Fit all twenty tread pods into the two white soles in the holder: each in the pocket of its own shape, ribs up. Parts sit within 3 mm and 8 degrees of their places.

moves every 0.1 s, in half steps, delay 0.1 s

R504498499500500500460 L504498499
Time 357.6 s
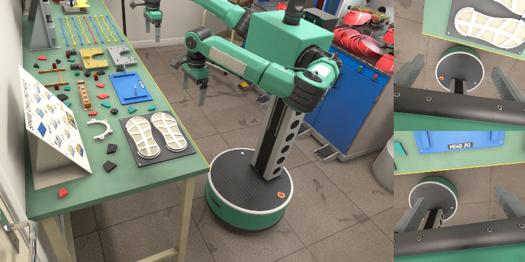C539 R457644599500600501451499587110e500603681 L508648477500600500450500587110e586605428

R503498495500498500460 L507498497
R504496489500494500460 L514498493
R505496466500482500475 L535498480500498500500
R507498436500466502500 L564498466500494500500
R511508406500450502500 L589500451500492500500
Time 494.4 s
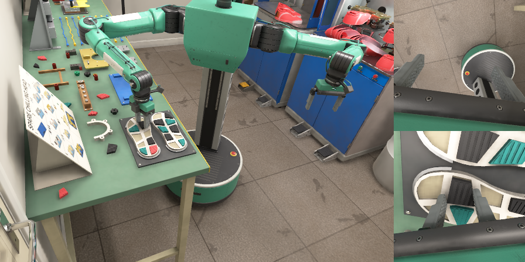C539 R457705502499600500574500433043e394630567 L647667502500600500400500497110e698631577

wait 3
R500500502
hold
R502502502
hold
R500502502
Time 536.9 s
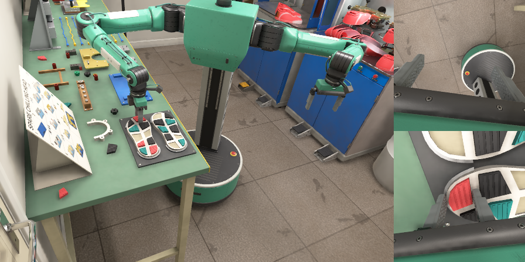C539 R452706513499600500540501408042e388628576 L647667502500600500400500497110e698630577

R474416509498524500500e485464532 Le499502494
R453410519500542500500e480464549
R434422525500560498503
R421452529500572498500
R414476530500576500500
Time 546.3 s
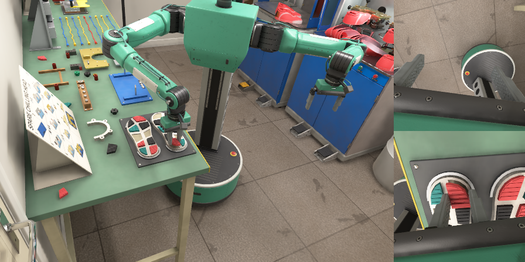C539 R494702473499600500414500448030e426628535 L647667502500600500400500497110e698631577

hold
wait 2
R497498504
R495498503
R495498503
hold
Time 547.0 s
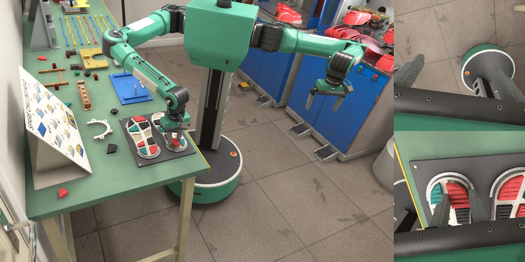C539 R493702473499600500414500449030e426628535 L647667502500600500400500497110e698631577

hold
R499504504500498500500
R499512504
R500514502
R500512502
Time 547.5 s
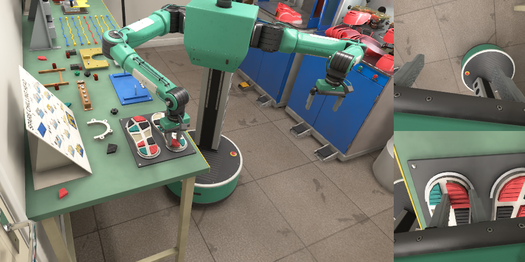C539 R493704474499600501415500448030e426629535 L647667502500600500400500497110e698631577

R500510502
R499510504
hold
R498500502
R498500502
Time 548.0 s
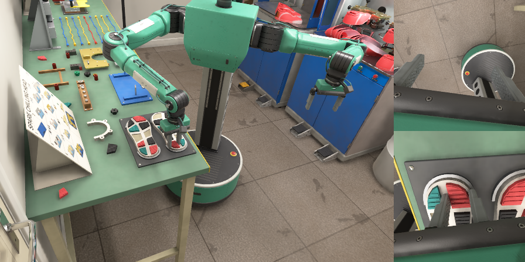C539 R493706474499600501415500448030e426631535 L647667502500600500400500497110e698631577

hold
R500500502500500500510
R500500502500500500505
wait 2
R498496502
R498490502
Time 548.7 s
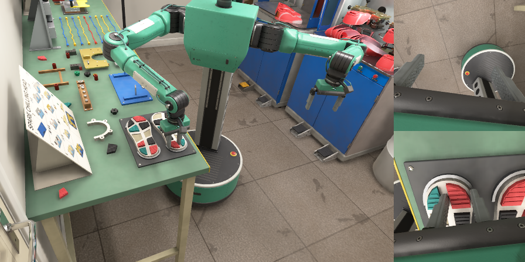C539 R493707474499600501415500448035e427631535 L647667502500600500400500497110e698631577

R497478504
R493452507498502500500e491472504
R482426511500504500500e482456511 Le500496498
R454410524500510500500e458450528
R425412536500514498508e436458546
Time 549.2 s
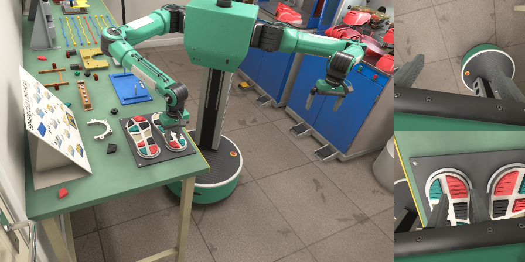C539 R492697474499600500414499449035e424625536 L647667502500600500400500497110e698630577

R401434545500520498500e422466562
R385462552500522500500e416480575
R381484556502524500500e419496580
R381494556502524500500e424502585
R381500554502524500500e432502586
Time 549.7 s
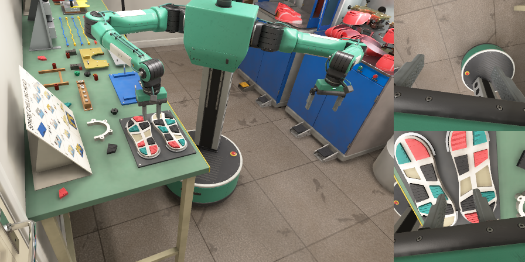C539 R466683486500600500406500465043e403618554 L647667502500600500400500497110e698630577

R381500554500524500500e437500591
R381498556500524500500
R381498556500524500500
R381500556502524500500
R381500556502524500500e466502589
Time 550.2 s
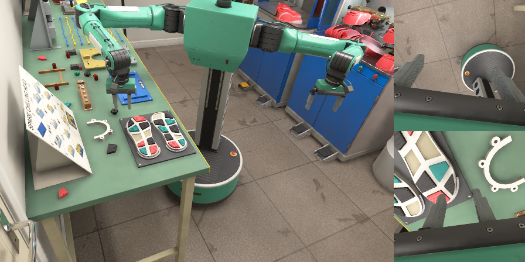C539 R435683501500600500401500487043e387619580 L647667502500600500400500497110e698631577

R381500554500524500500
R383498554500522500500
R383498556500522500500
R383498556500524502500
R381500554502524502500e491506567
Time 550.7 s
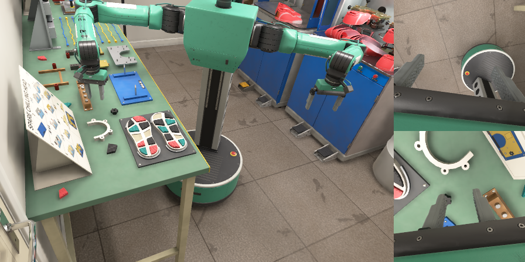C539 R403683515501600500400501509043e379621605 L647667502500600500400500497110e698631577

R383500554502524500500e494504558
R385504554500524500500e497504556
R389514553500522502500e498508549
R406538542500518502500
R428564533500516500500
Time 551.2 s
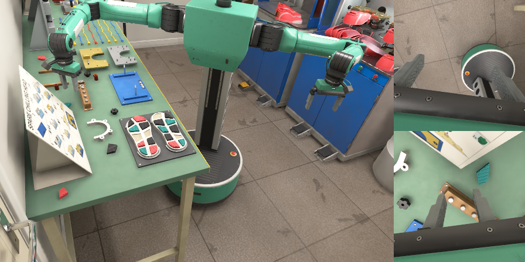C539 R372684530500600501405500530043e378623622 L647667502500600500400500497110e698630577

R459578520
R482578509500504502500
R497556504
R502528502
R502508502
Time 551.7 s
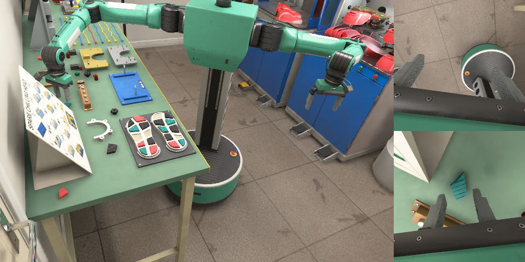C539 R362703534500600501407500538043e378627623 L647667502500600500400500497110e698630577

hold
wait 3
R502498500
R504498499
hold
hold
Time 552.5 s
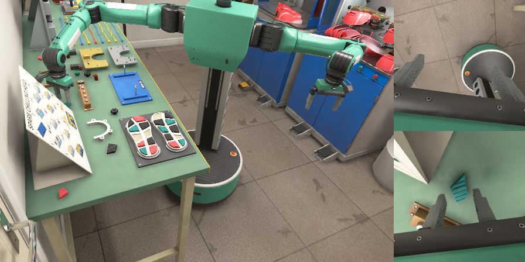C539 R362704534500600501407500538043e378627623 L647667502500600500400500497110e698630577

R502498502
hold
R502500502
R500512502500502500500
R500524502500504500500
R500530500
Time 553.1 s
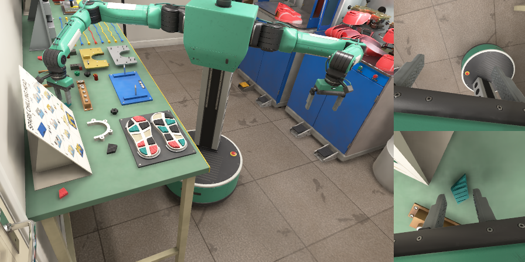C539 R362706534500600501408500538043e378627623 L647667502500600500400500497110e698630577

R500526500
R500518502
R502508502
hold
hold
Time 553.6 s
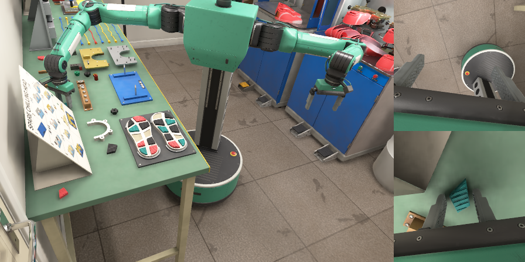C539 R362711534500600501408500539043e378628621 L647667502500600500400500497110e698630577

R500498502500502500473
hold
hold
hold
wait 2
R502490500
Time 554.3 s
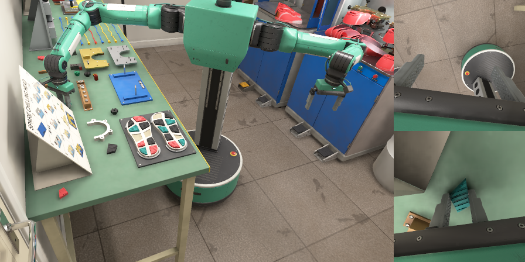C539 R362711534500600501408500540029e378628621 L647667502500600500400500497110e698630577

R502476500
R502448502e498486508
R502422502500498500500e498482512
R506402499500494500500e502484513
R515398497500486500500e501486504
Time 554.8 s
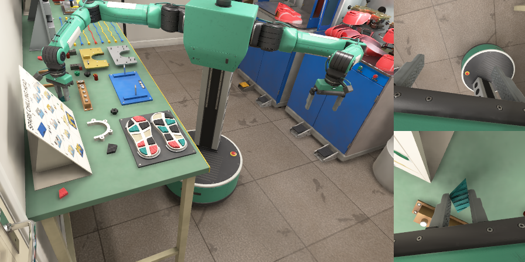C539 R362699534500600501408500539029e378626623 L647667502500600500400500497110e698630577

R533414488500466500500e501484496
R553438480500446500500
R567466473500432500500
R573486470500424500500
R575496470500420498500
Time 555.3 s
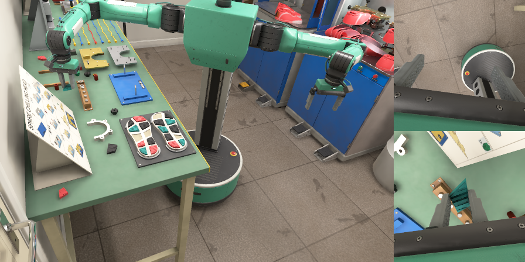C539 R374682529499600500400499496029e378623622 L647667502500600500400500497110e698630577

R577498471500418498500
R577498471500420500500e502492458
R577498471500420500500e504486458
R577500471500420500500
R575498470498420500500
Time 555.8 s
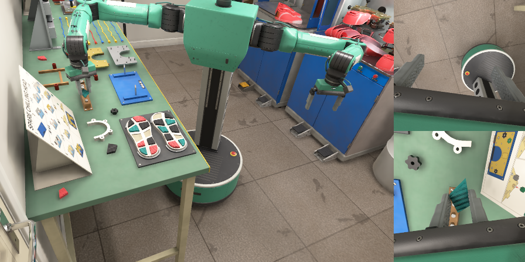C539 R395682520500600501430500428029e378621612 L647667502500600500400500497110e698630577

R575496470498420498500
R575498470500420498500
R577500471500420500500
R577500471498420500500e513494444
R577498471498420500500e518490438
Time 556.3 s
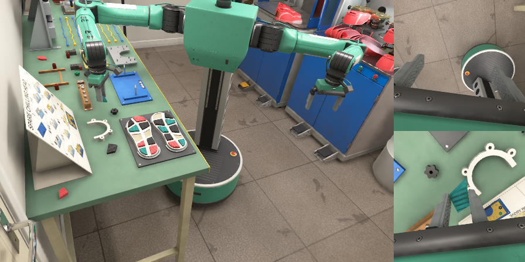C539 R415682511500600501498501400029e380621599 L647667502500600500400500497110e698631577

R575498470500420500500e521492435
R575498470500420500500e523498435
R575496470498420498500e525496438
R575500472498420498500e526498440
R575500472498420500500e531496437
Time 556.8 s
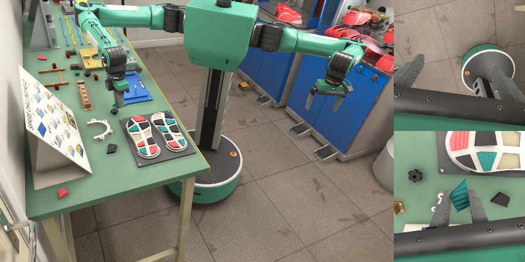C539 R435682503500600501567501425029e386619582 L647667502500600500400500497110e698630577

R577502471500420500500
R575508470500420500500
R573532470500422498500
R571558473498424498500e541524439
R559578479498436500500
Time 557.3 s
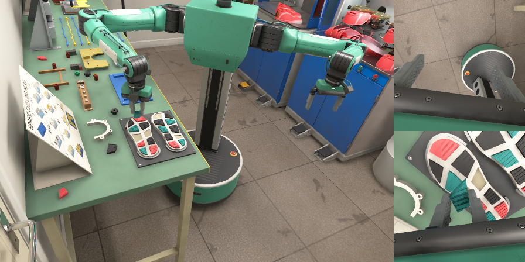C539 R456687494500600501600500490029e395620565 L647667502500600500400500497110e698631577

R542578484498452500500
R524558493498474500500
R508532500498490500500
R500512502
hold
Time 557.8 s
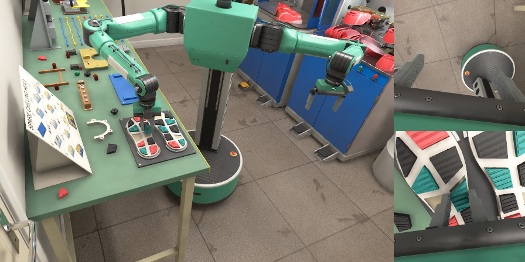C539 R464702491500600500598500521029e401628556 L647667502500600500400500497110e698631577

hold
hold
R500498502
hold
R497498504
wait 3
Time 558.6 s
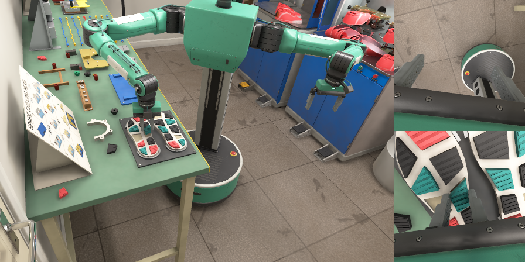C539 R464702491500600500598500520029e401628556 L647667502500600500400500497110e698631577

R500504500
R500510498
R498514500498502500500
R498512502
R497512504
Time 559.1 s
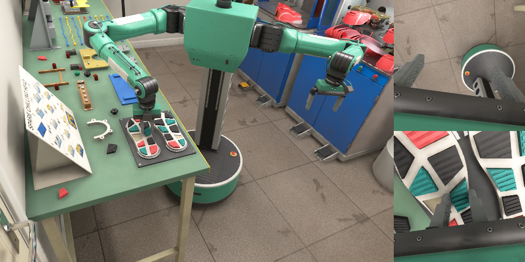C539 R464705490500600500598500520029e401629556 L647667502500600500400500497110e698631577

R500510502
R500506502
hold
hold
R497500504500500500510
R497500504500500500508
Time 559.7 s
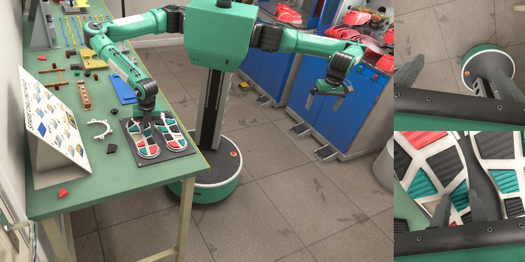C539 R464706490500600499598500520029e401630556 L647667502500600500400500497110e698631577

R500500502
hold
R500494502
R498486502
R498474502
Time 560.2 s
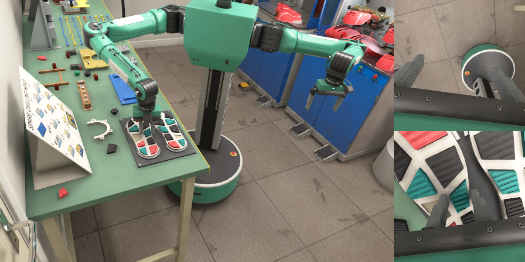C539 R464706490500600500598501520037e401630556 L647667502500600500400500497110e698631577

R498460502500502500500
R496460501500512500500e498478502
R491472496500528500500e500482500
R484488491500546498513e500494500
R476496487500562498500e500500502
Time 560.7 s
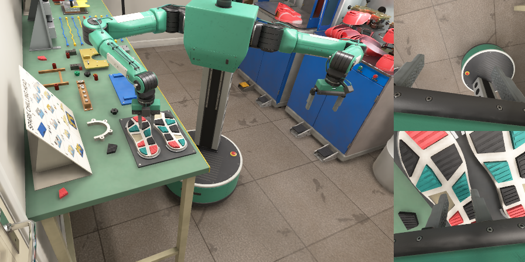C539 R463698489499600499600501509037e401626557 L647667502500600500400500497110e698631577

R473498484500574500500
R473498484500578500500
R473498482500578500500
R471498482500578500500e500498498
R471498484500578500500
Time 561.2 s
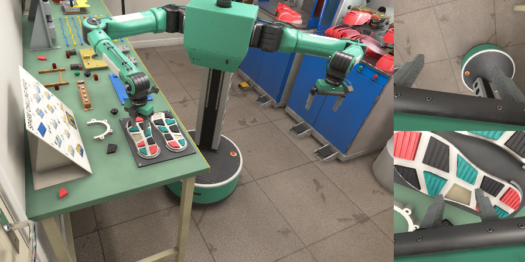C539 R456698485500600500584500446050e400627557 L647667502500600500400500497110e698631577

R473498484500578500500
R473500484500578500500
R473500484500578500500e503498495
R473498484500578500500
R473496482500578500500
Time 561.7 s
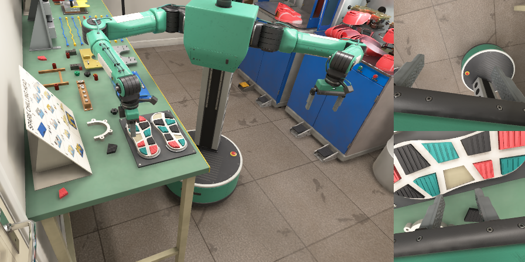C539 R449698480500600500527500404050e400626557 L647667502500600500400500497110e698631577

R473498484500576500500
R473500484500576500500
R471500484500578500500e506496491
R473498482500578500500e508496491
R473496482500578500500e508500489
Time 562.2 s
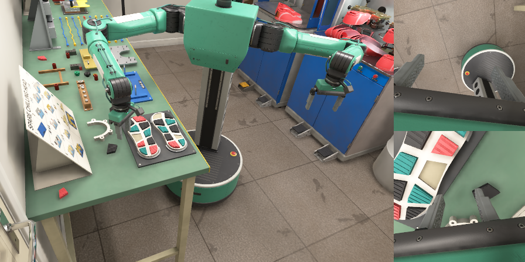C539 R442698475500600501456501410050e401627557 L647667502500600500400500497110e698631577

R473498484500578500500
R471500484500578502500
R473502484500578502500
R475508485500572500500e508504491
R476522487500564500500e511510488
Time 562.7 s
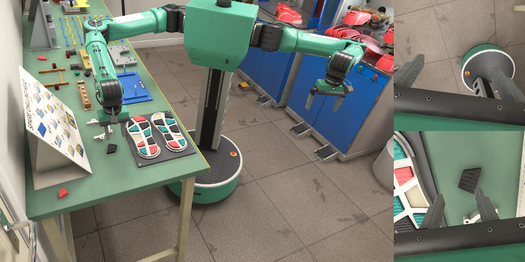C539 R435698470499600501407500462050e402627555 L647667502500600500400500497110e698630577

R482526490500548500500e511514488
R491522496500528500500
R496514501498512500500
R497506504
hold
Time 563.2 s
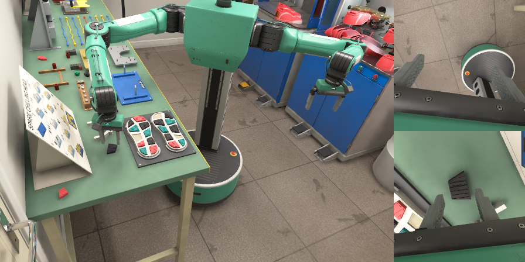C539 R431704467500600501400500499050e403630554 L647667502500600500400500497110e698630577

R500498502500500500500
hold
R500506500500502500500
R500518500500506500500
R500528500500506500500
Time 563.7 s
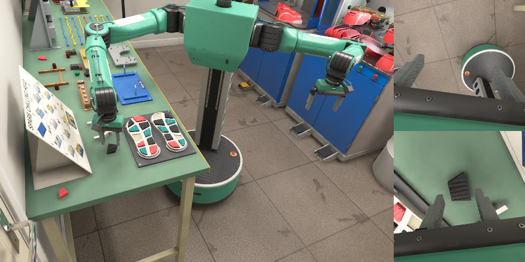C539 R431705467500600501400500500050e403630554 L647667502500600500400500497110e698630577

R498528502
R499522504
R499514504
hold
hold
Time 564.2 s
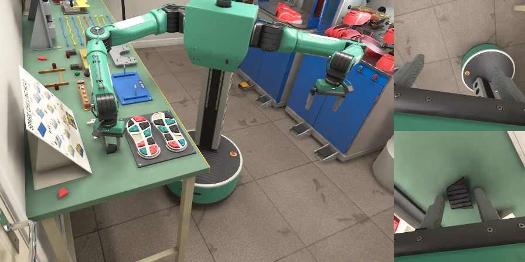C539 R431712467500600501400500503050e404634553 L647667502500600500400500497110e698630577

R500498502498500500473
hold
hold
hold
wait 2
R498492502
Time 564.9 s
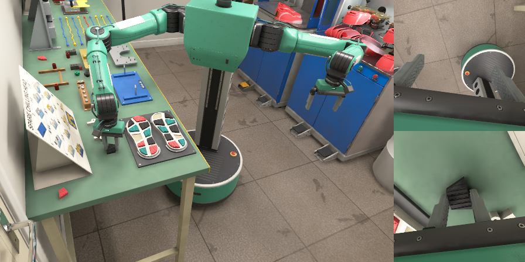C539 R431712467500600500400500503034e404634553 L647667502500600500400500497110e698630577

R498480502
R500460502
R505444505500498500500
R517446516500490500500e496470501
R535460527502482500500
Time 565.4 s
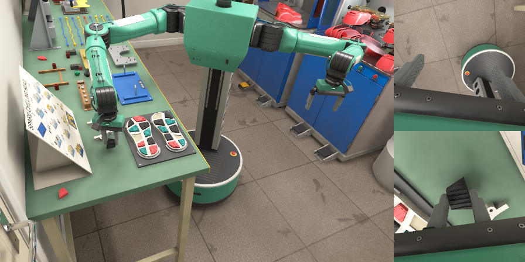C539 R432703467500600500400500501034e403631554 L647667502500600500400500497110e698630577

R561478543502468500500
R579492555500458500500
R580498557500458498500
R571500551500462498500e500496498
R548508534500474498500
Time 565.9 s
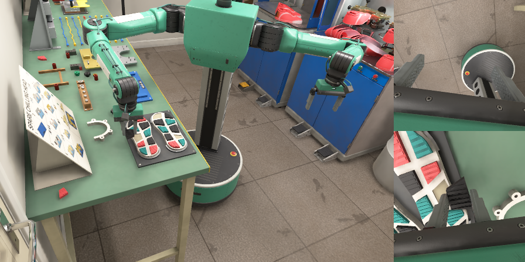C539 R450699479500600500405500469034e401627557 L647667502500600500400500497110e698630577

R525516517500486500500
R509516508
R501512504
hold
hold
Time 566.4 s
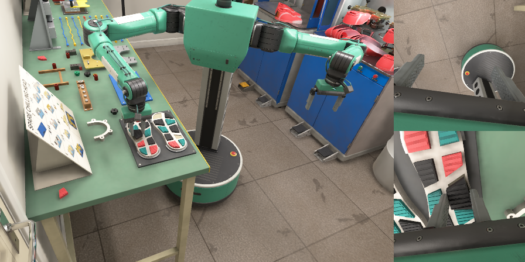C539 R455702482500600500408500460034e401628556 L647667502500600500400500497110e698631577

hold
R498504502
R497512504
R497514504
R498510502
R498510502
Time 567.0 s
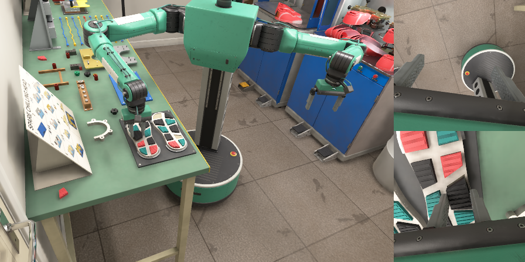C539 R455704482500600500408500460034e401629556 L647667502500600500400500497110e698631577

R500510502
R500506502
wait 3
R497500504
R497502504
hold
hold
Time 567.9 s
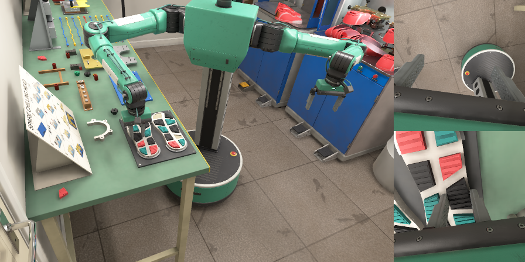C539 R455706482500600500408500461034e402630556 L647667502500600500400500497110e698631577

R500498502
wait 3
R498498502500500500510
R498498502500500500505
hold
hold
R499496504
